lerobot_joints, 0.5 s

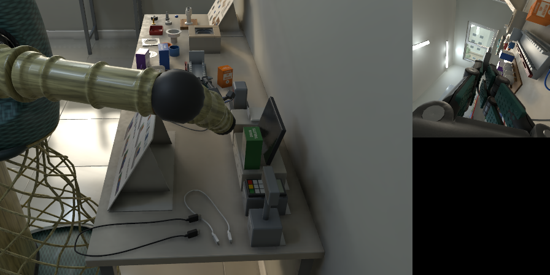R joints 96 36 49 100 49 -54 -61, 692 47 185, -8 99 14, -1 14 -99, 8. Torso joints 731. Base. Camera 393 -1217 853, 20 79 -58, 97 -24 1
{"j1.pos": 95.9, "j2.pos": 35.6, "j3.pos": 48.8, "j4.pos": 100.4, "j5.pos": 49.4, "j6.pos": -54.4, "j7.pos": -60.6, "grip.pos": 7, "t1.pos": 730.5, "forward.pos": 0.0, "left.pos": 0.0, "turn_left.pos": 0.0}

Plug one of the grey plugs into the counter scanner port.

{"j1.pos": 85.2, "j2.pos": 42.3, "j3.pos": 60.4, "j4.pos": 107.5, "j5.pos": 77.1, "j6.pos": -25.9, "j7.pos": -93.1, "grip.pos": 5, "t1.pos": 730.1, "forward.pos": 0.1, "left.pos": 0.0, "turn_left.pos": 0.0}
